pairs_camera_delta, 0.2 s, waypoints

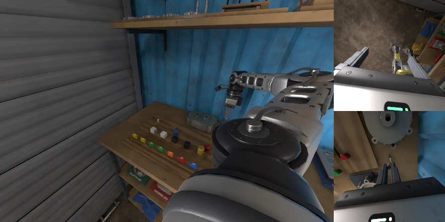R 332 24 678, 0 85 53, 54 -45 72, 11. L -413 229 -76, 0 85 53, 53 -45 72, 110. Base. Head -58 32. Camera 508, 0 -85 -53

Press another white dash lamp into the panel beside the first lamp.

R: position x=+0 y=+0 z=+0 grip=-11 | L: position x=+0 y=+0 z=+0 | base forward=-1 left=+0 turn_left=+0.0 | head pan=+0.1 tilt=+0.0
